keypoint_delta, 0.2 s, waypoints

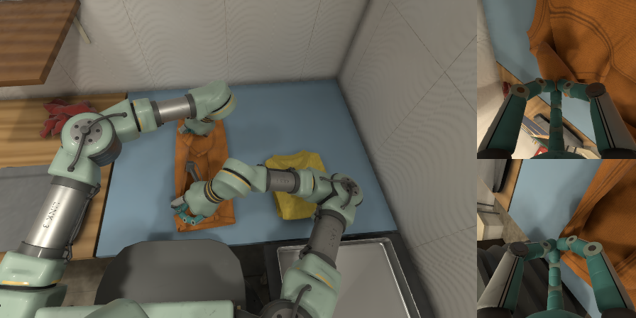R -161 673 236, -65 76 -6, 75 66 6, 0, tips 0 -7 143, 7 3 143, -7 1 143. L -157 639 500, -44 85 30, 79 52 -32, 0, tips 0 9 144, 6 -5 143, -6 -4 143. Base. Camera 729, 0 86 52, 100 0 0

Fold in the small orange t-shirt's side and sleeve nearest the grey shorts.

R528525502457445496484491498t500521485i471484475m529487475 L542534493496499510461462523t500478484i473517474m527516475 B500500500
